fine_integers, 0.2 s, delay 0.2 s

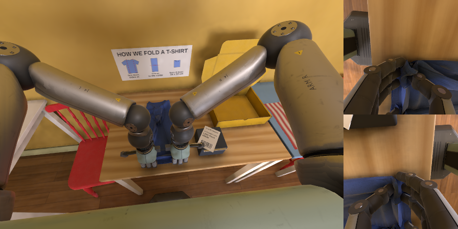R 335 -60 22, 0 1 -100, -100 -2 0, 11, tips 0 -20 145, 23 1 147, 0 8 147, -23 4 147. L 332 70 22, 0 0 -100, 100 1 0, 7, tips 0 19 145, 23 -1 147, 0 -6 148, -23 -6 147. Base. Head -6 53. Camera 126 -7 623, 60 -6 -80, -10 -99 0
33521,-5960,2191,-22394,21938,115,1083,0,-2048,14513,2303,79,14699,0,805,14680,-2303,406,14744,33164,6989,2158,-22110,-22317,27,708,0,1885,14540,2303,-94,14682,0,-593,14778,-2303,-622,14711,0,0,0,-1010,9183

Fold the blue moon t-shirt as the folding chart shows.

33622,-6020,1772,-22391,21993,105,0,0,-182,13716,2303,-942,14193,0,-215,14208,-2303,-771,14138,33240,7082,1852,-22063,-22298,13,21,0,-514,13437,2303,1106,14082,0,887,14057,-2303,724,14138,6,10,-1,-993,9183
